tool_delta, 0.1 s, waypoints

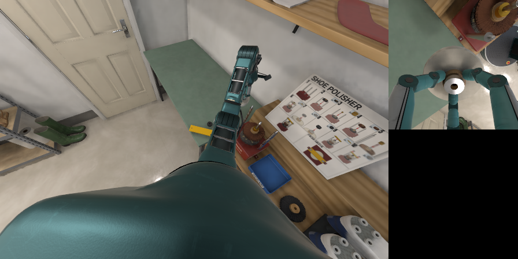R 246 502 524, 0 100 -1, -71 -1 -71, 36, tips 0 -24 152, 23 13 152, -24 14 152. Camera 800, 0 86 51, 100 0 0

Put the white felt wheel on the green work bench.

R472495619501499486485t500513494i480490491m519489491
